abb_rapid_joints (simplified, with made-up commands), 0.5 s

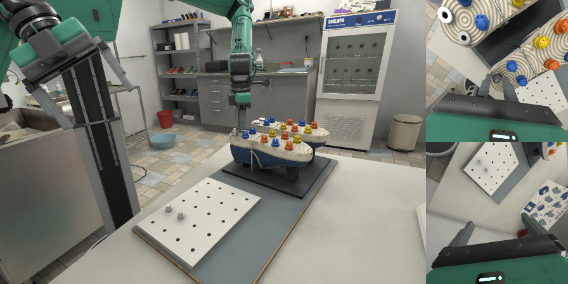R joints 24 5 -35 116 24 -102 60, 517 13 365, 31 36 -88, 15 90 42, 110. L joints -27 76 -17 118 53 -60 -78, 300 461 174, 0 0 -100, 90 -43 0, 28. Torso joints 901. Base. Camera 952 9 439, -82 42 -38, 48 88 -7
T_ROB_R: MoveAbsJ [23.9,5.2,-35.5,116.0,24.5,-102.4,60.3], v10, fine, tool0;
T_ROB_R: g_MoveTo 110.0;
T_ROB_L: MoveAbsJ [-27.2,76.1,-17.3,118.5,52.9,-59.6,-77.6], v10, fine, tool0;
T_ROB_L: g_MoveTo 27.7;
Set_torso [900.8];
Set_base [0.0,0.0,0.0];

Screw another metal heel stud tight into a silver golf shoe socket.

T_ROB_L: MoveAbsJ [-33.4,65.2,-3.8,118.4,50.6,-69.0,-25.7], v150, fine, tool0;
